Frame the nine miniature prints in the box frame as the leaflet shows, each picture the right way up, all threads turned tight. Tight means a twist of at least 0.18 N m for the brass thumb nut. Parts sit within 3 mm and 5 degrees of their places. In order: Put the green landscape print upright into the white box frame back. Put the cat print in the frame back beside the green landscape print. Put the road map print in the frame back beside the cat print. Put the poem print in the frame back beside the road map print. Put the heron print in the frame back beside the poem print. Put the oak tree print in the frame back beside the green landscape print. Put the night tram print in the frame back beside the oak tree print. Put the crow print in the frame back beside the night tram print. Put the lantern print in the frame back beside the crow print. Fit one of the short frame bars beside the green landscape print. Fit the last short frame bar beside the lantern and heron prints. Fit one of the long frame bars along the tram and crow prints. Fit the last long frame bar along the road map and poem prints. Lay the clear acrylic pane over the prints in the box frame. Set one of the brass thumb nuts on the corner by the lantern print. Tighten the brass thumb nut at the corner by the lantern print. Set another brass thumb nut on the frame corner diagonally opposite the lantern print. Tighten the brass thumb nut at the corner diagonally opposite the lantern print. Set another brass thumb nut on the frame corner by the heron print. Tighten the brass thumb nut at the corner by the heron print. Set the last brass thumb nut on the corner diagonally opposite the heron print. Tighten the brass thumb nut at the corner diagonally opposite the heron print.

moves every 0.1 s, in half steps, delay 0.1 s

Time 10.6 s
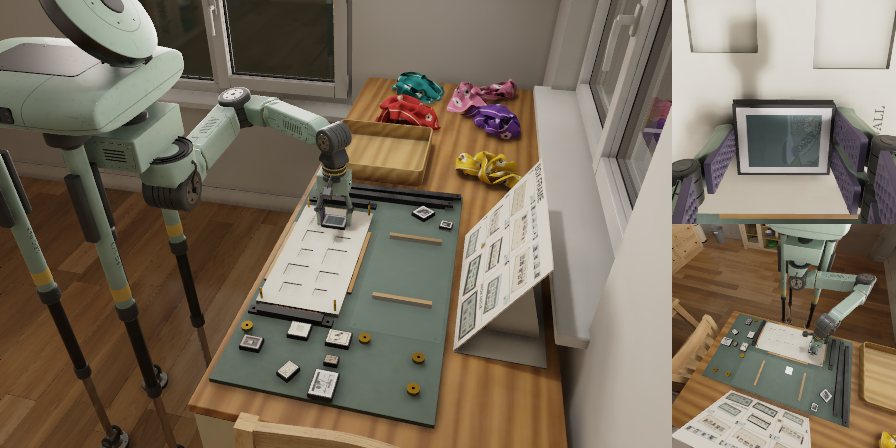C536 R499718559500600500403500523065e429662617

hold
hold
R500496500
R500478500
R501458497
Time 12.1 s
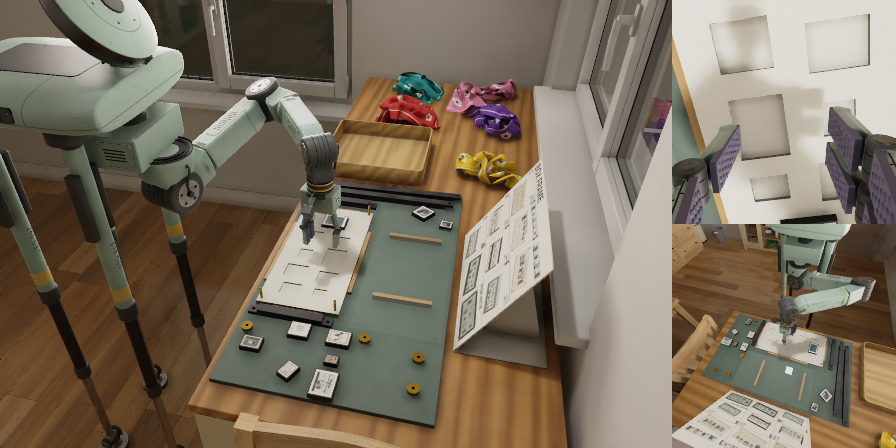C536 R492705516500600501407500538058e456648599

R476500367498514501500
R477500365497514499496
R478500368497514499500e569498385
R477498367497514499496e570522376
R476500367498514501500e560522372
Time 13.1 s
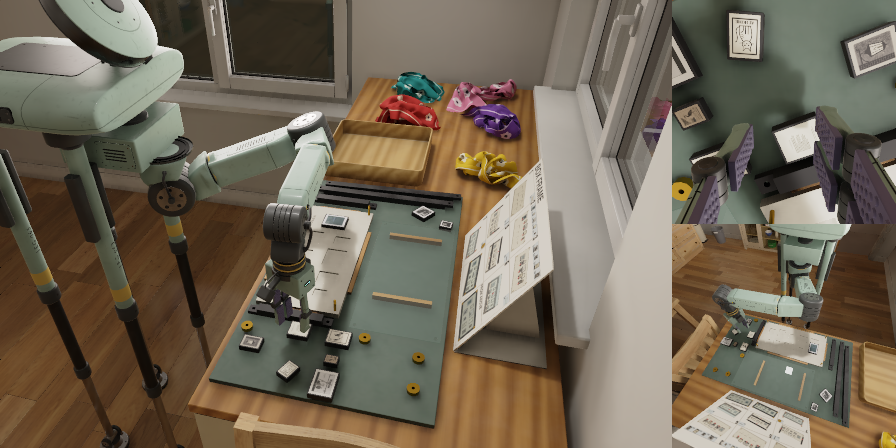C536 R479705447500600501419499559041e487646537

R489520435497506499500
R497526471
R502520495
R502512499
R500506500
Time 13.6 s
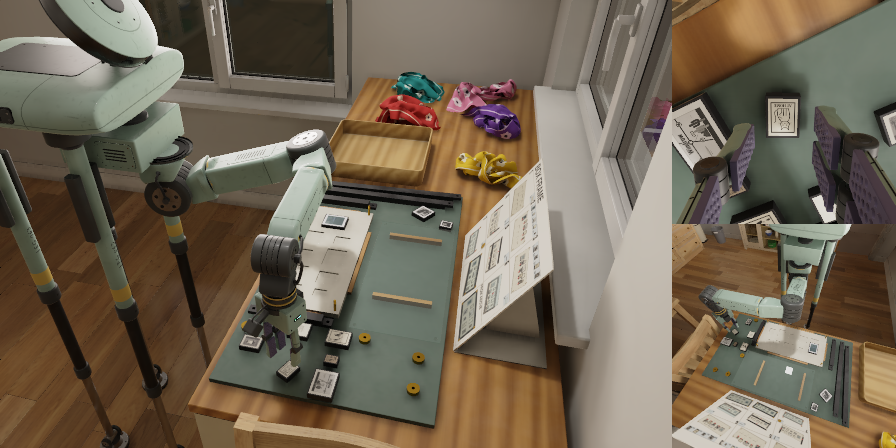C536 R477709433500600500422500563041e488649522

R500504500
hold
hold
hold
R502512499
R502524499
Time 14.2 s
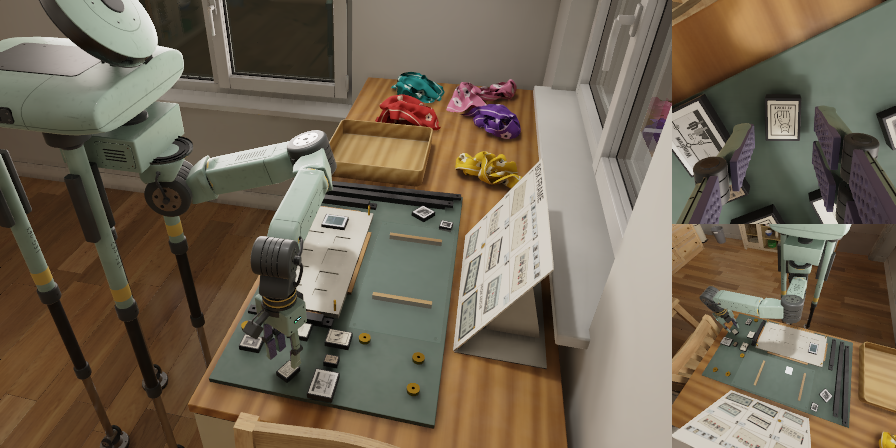C536 R477710433500600500422500563041e488649522

R500534500
R501536502
R501532502
R500524500
R500516500
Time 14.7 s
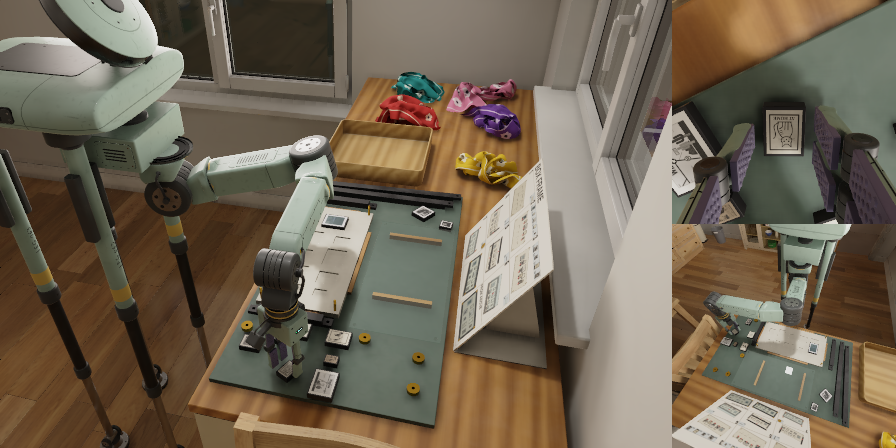C536 R477718433500600500422500563041e489653522

hold
hold
R500500500500500500483
hold
hold
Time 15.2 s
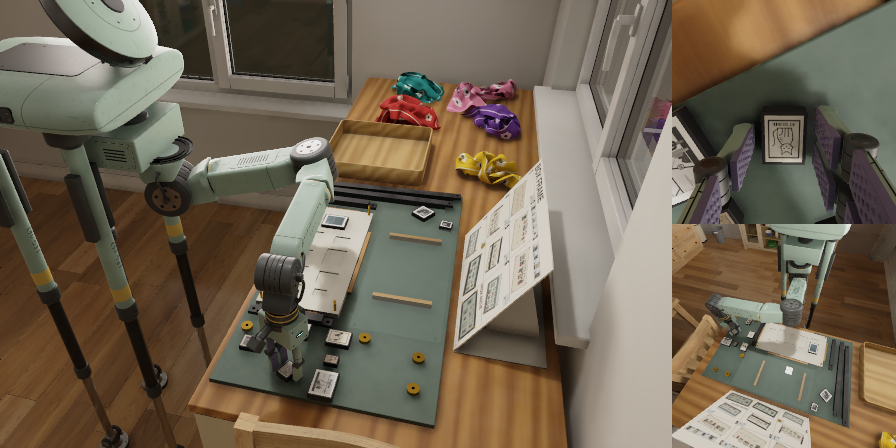C536 R477720433500600500422500563041e489654522

hold
hold
hold
R500500500500500500492
hold
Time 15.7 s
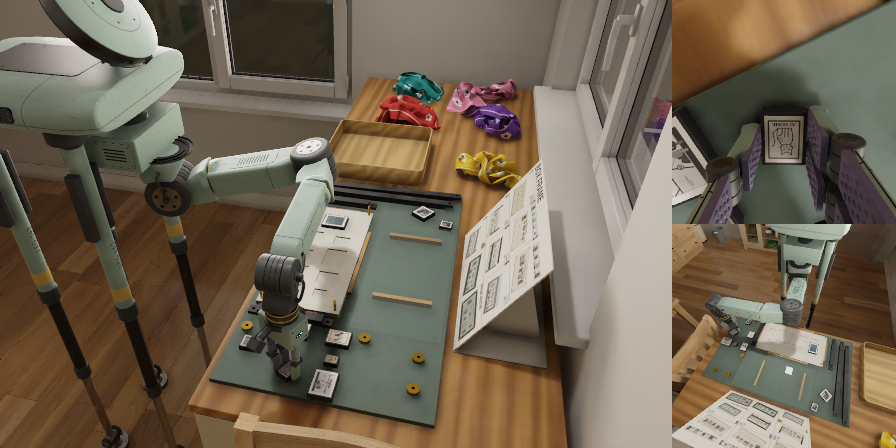C536 R477720433500600500422500563030e489654522

hold
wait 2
R500480500500500500490
R501456502
R504428516500504500500
R508416536500512500500
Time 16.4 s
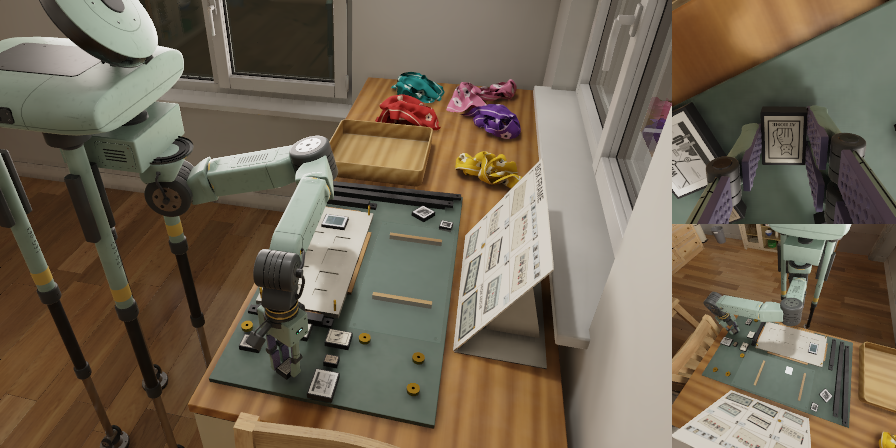C536 R477716433500600500422500563030e489652522

R518438575501522502500
R527474608503532501500
R535496626501538502500
R534500631501540502500
R533502633503540501500
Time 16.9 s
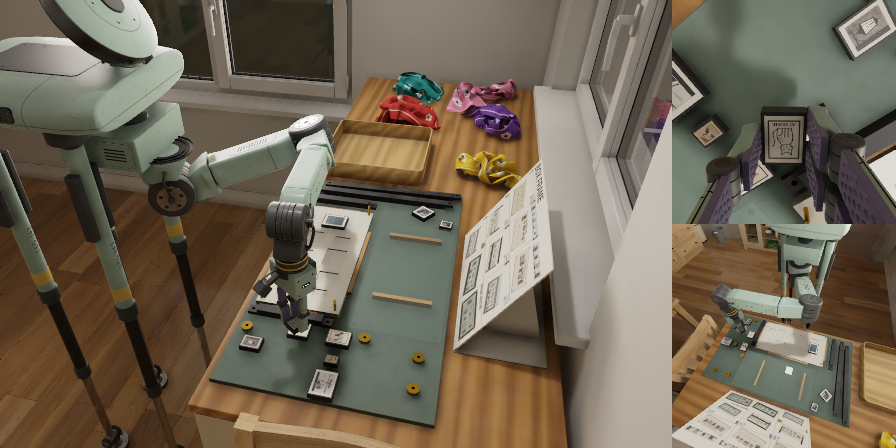C536 R482703453500600499437501578030e487648543

R532502630502540499500
R534502631502540499500
R535502633503540501500
R534502635503540501500e440524611
R533502633503540501500e429506605
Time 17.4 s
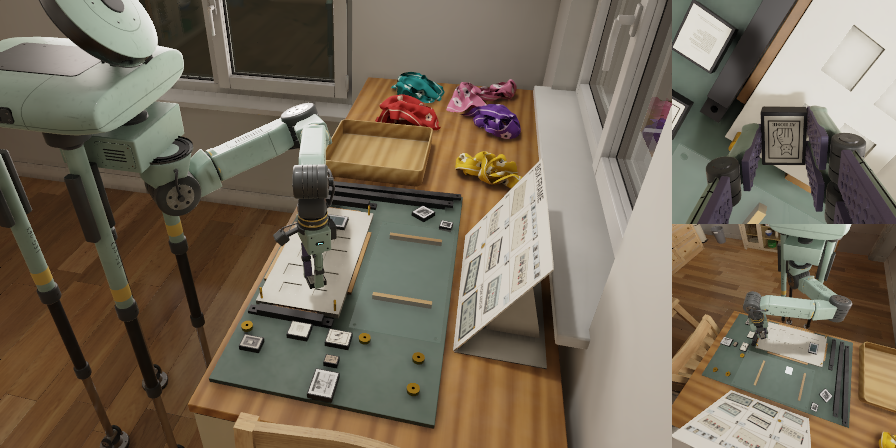C536 R491703487500600499468501595030e478655576

R532502630502540499500e424504594
R535502633502542499500e417498588
R534502631501540502500e415496578
R534502629501538502500e423506564
R529512611502534499500
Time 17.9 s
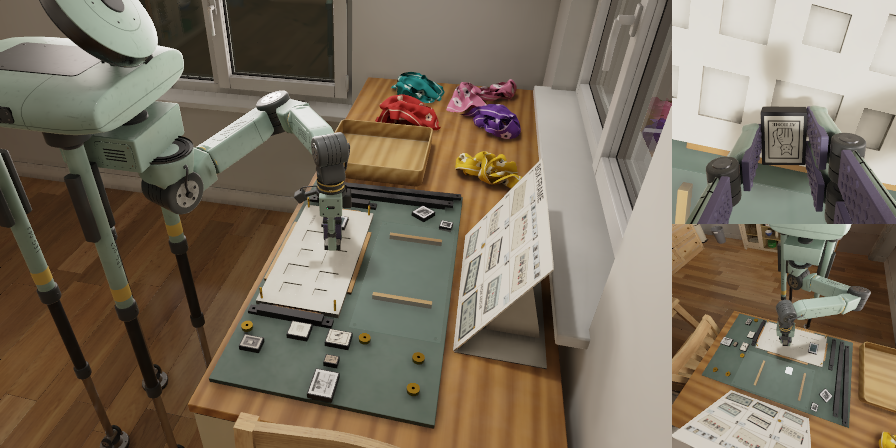C536 R499704521500600500504500600030e458657600

R521524589502528499500
R512530551502516499500
R506530519
R501522502
R500514500
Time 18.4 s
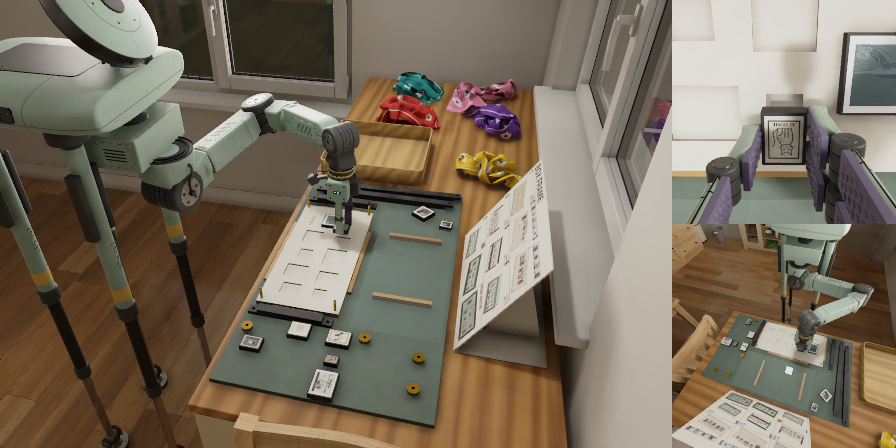C536 R504709539500600500524500597030e448663609

hold
R501504497
hold
R500500500
hold
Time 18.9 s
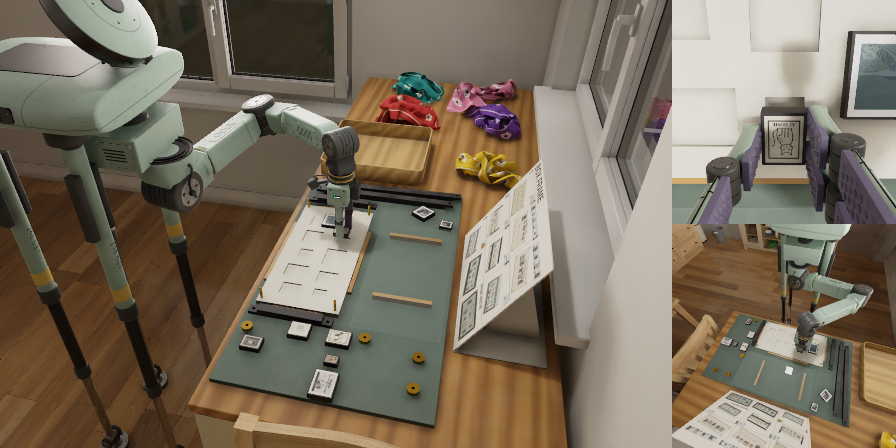C536 R504711539500600500523500597030e448664609

hold
R500514500
R500526500
R500528500
R500522500
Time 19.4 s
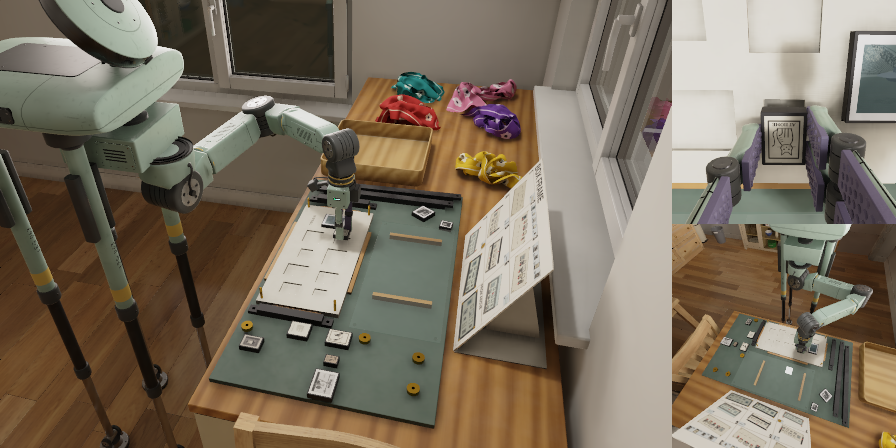C536 R504714539500600500523500597030e447665609

R500518500
R500514500
R500508500
hold
hold
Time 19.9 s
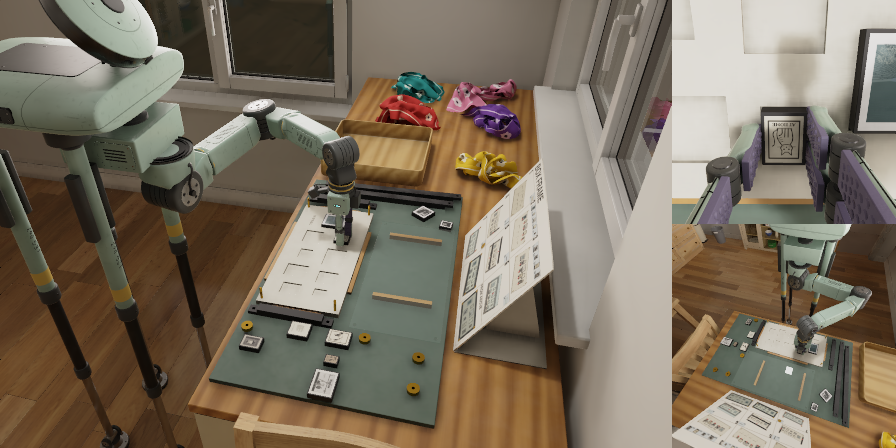C536 R504718539500600500523500597030e447667609

R500502500500500500510
R500502500500500500508
hold
hold
R500490500
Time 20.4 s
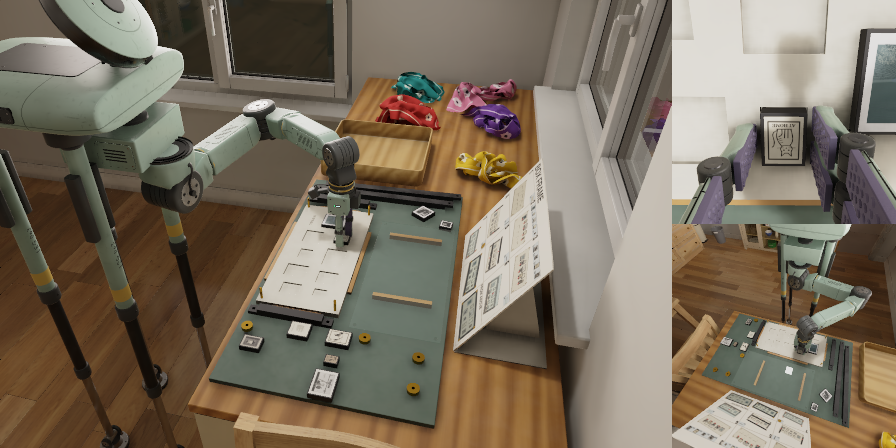C536 R504718539500600500523500597038e447668609

R500470500
R498448486
R497432462
R494442427500500500506
R491470395
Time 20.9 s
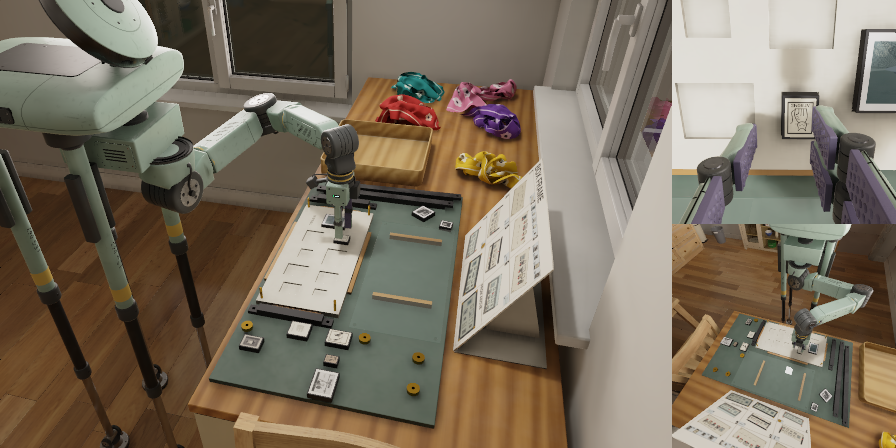C536 R504707534501600500523500597038e450662607

R491494374501500502509
R491500363
R490500366500500500504
R487500365
R488502366497500499505
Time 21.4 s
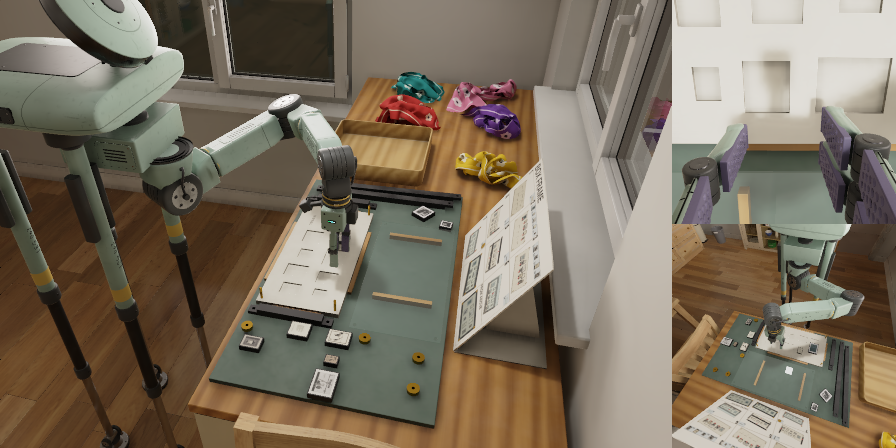C536 R501705502500600501523499597052e470655588

R489502364
R490500366498500501505
R490500366
R490500366499500498505
R490500366
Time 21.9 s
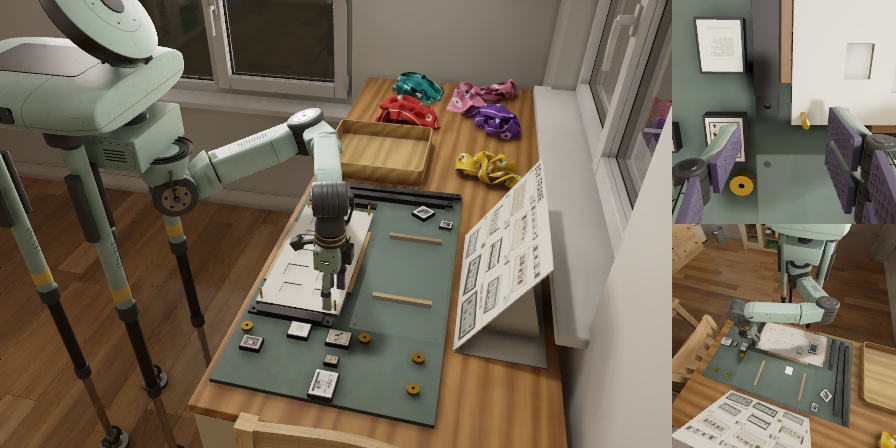C536 R499705467499600501523499597061e485652559

R491500363499500498505
R492502365
R491504374497500499504
R492508386
R495516414
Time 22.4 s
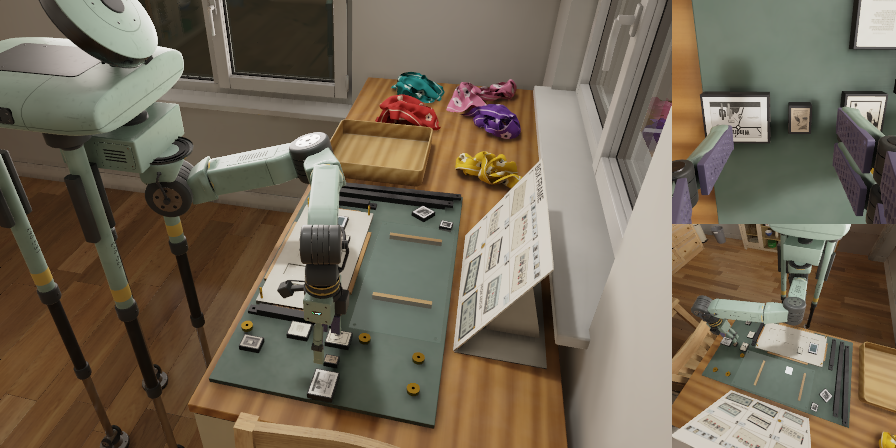C536 R496705433499600501523499597071e489652525

R500526457
R504528488
R504518500
R502510499
hold
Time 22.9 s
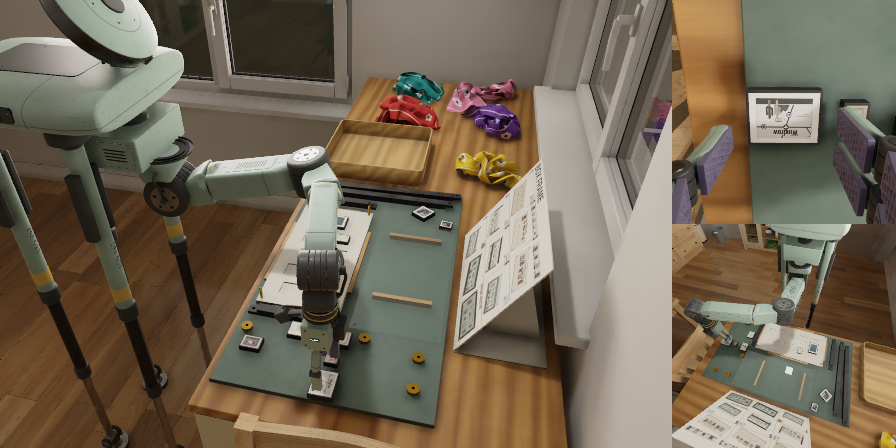C536 R496710424500600500523500597071e488655514

hold
hold
R501512502
R501526502
R500534500
R498536501
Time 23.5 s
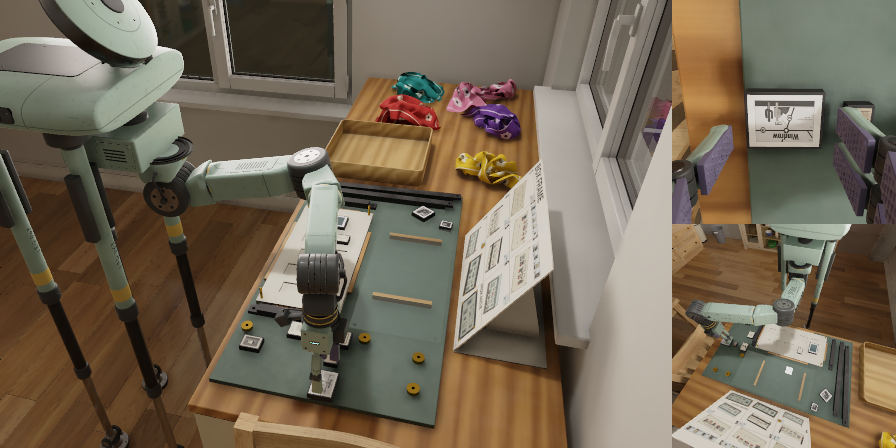C536 R496713424500600500523500597071e488656514

R498532501
R501526502
R502516499
hold
hold
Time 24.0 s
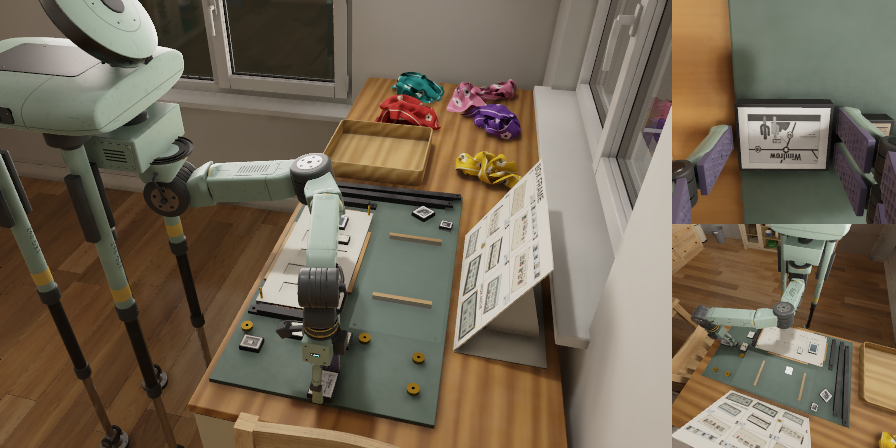C536 R496720424500600500523500597071e489660514

R500500500500500500488
hold
hold
hold
hold
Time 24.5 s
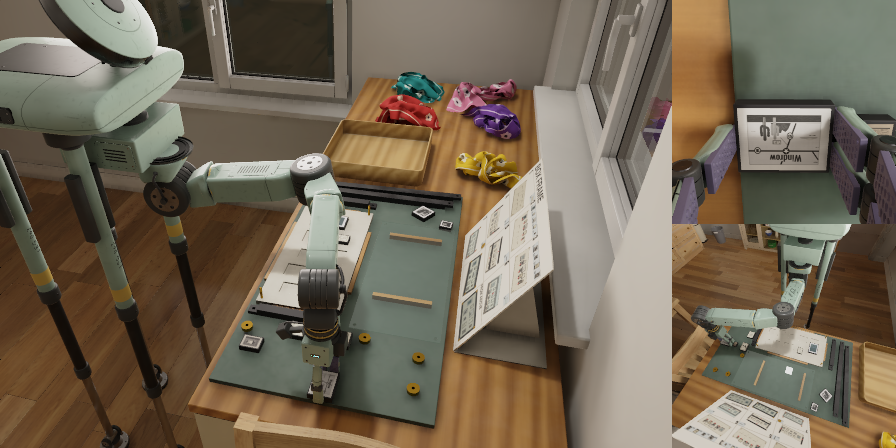C536 R496720424500600500523500597064e489660514

R500500500500500500492
hold
hold
R500482500500500500490
R499460503
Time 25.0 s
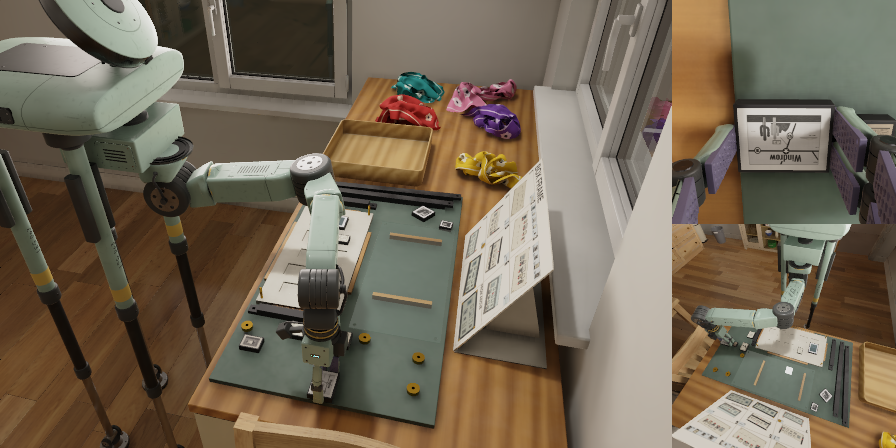C536 R496720424500600500523500597064e489660514

R501432508
R502420521
R502436558
R503466596
R507488621
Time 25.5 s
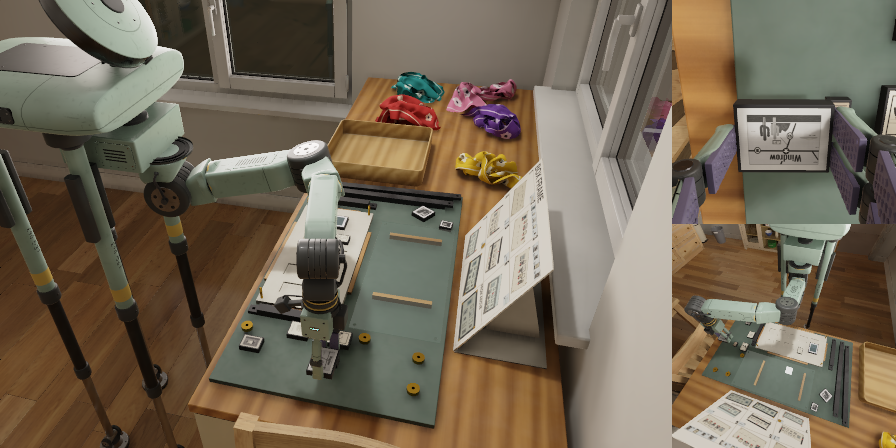C536 R496705429500600500523500597064e488652519

R507496627
R504500626
R505502628
R505502628
R505502628
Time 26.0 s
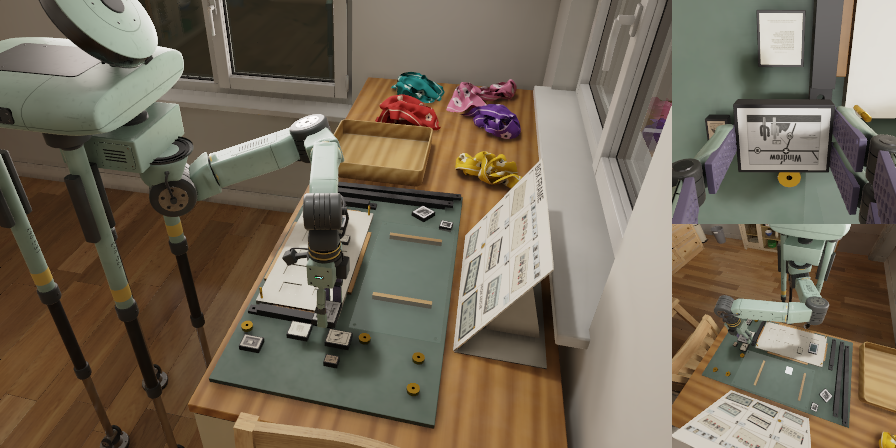C536 R497703461501600499523500597064e487651550

R505502628
R506502625
R505500623
R505500623
R504502626
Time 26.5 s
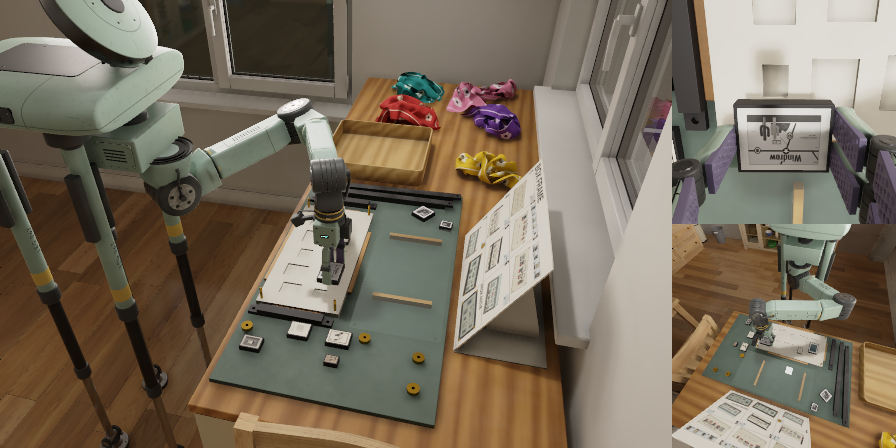C536 R498704493500600500523500597064e475654580

R505504621e426514589
R504516600
R504528572
R502536540
R501530513
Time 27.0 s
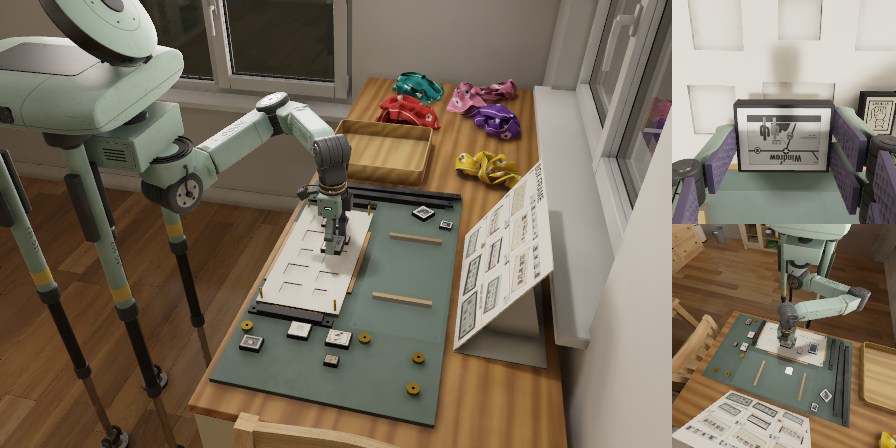C536 R499706520500600500523500597064e459659600

R501520502
R499512498
R500506500
hold
hold
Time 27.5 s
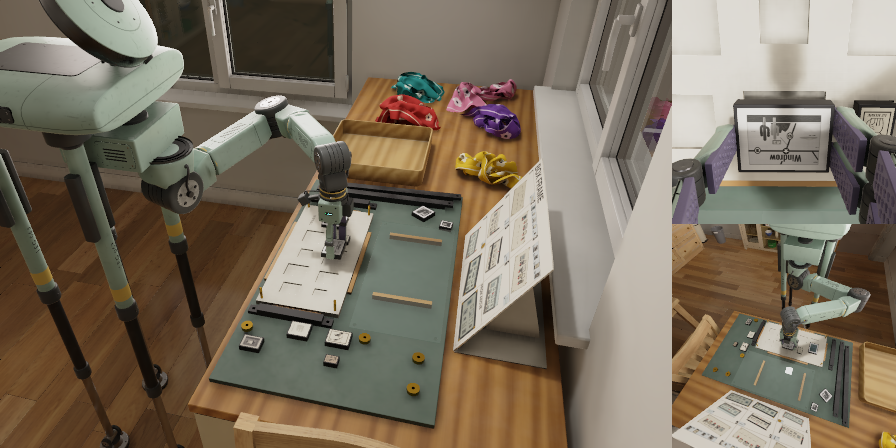C536 R499711522500600500523500597064e458662601

hold
R500514500
R500526500
R500528500
R500522500
R500518500
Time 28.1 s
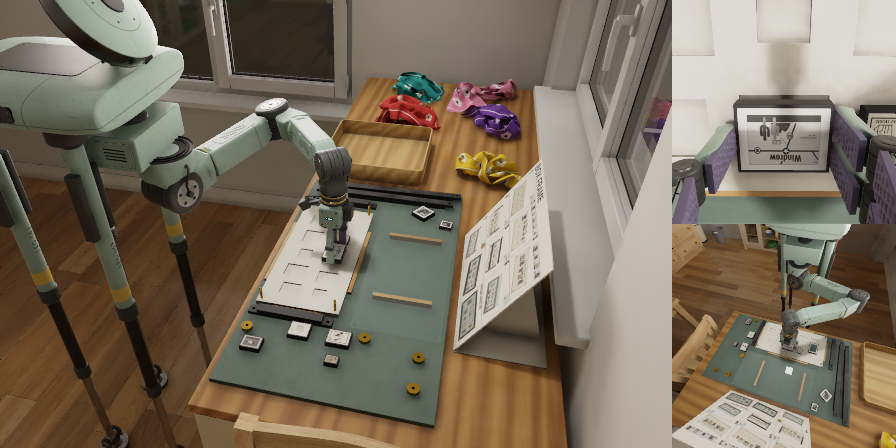C536 R500715522500600500523500597064e458664601

R500516500
hold
R500504500
R500504500500502500500
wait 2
R500504500500500500510
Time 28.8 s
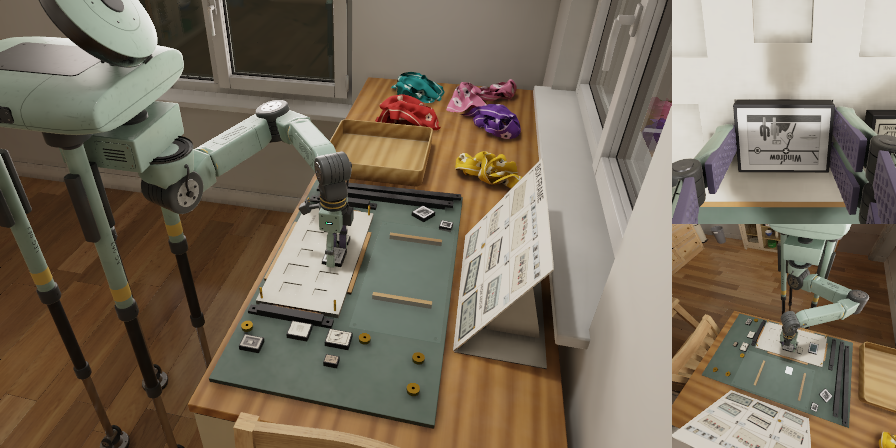C536 R500718522500600500524500597064e458665602

R500504500500500500508
hold
hold
R500496500
R500482500
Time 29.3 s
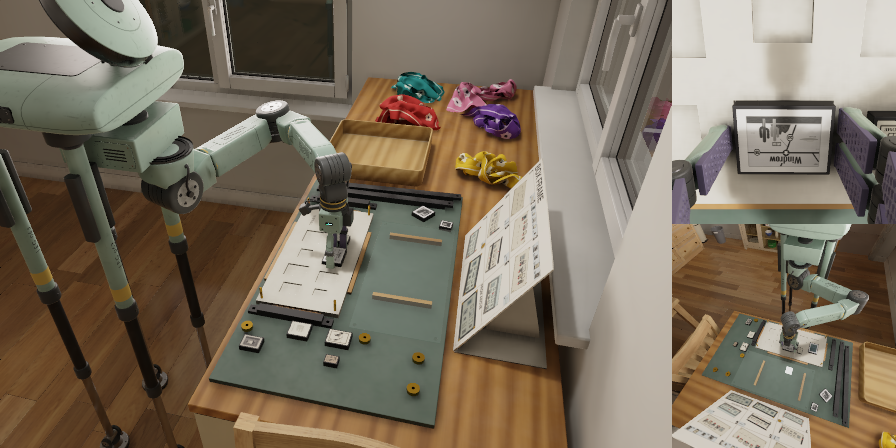C536 R500719522500600500523500597072e458665602

R501462497500498500500
R497438486500490500500
R492428471500480500496
R483450444500460500500
R475478419500440500494
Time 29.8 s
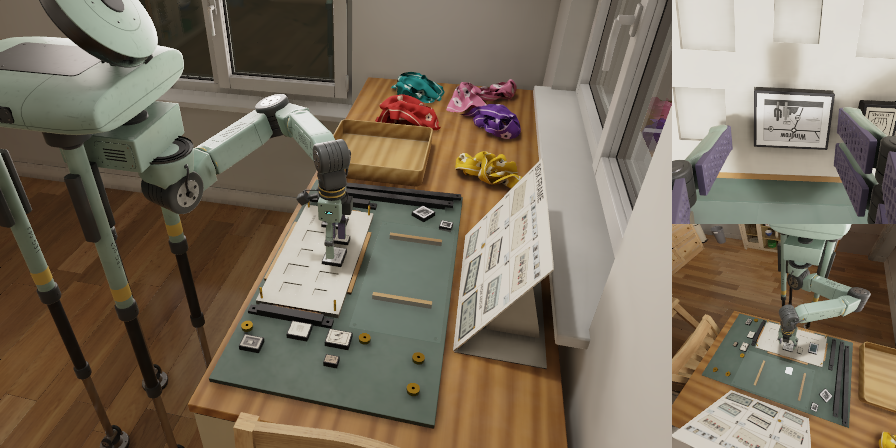C536 R499708519500600500517500599072e459659599

R470498406500432500500
R469500405500430500497
R470500402498428501500
R472500406498430501497
R472500406498430501500e541478422
